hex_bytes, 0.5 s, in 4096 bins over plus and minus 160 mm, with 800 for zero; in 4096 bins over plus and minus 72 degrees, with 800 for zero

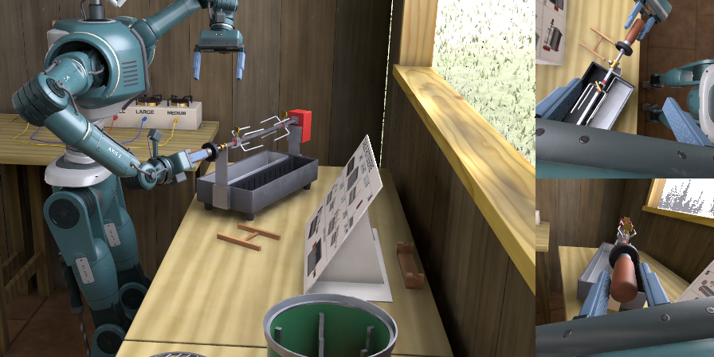R -172 502 1705, 53 1 85, 76 -45 -47, 39. L -129 323 1888, -6 88 -47, -97 5 22, 110. Base. Camera 705, 1 31 95, 100 -2 0

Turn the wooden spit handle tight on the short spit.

7FF80180080280C257A4E800800800800800800005800800800
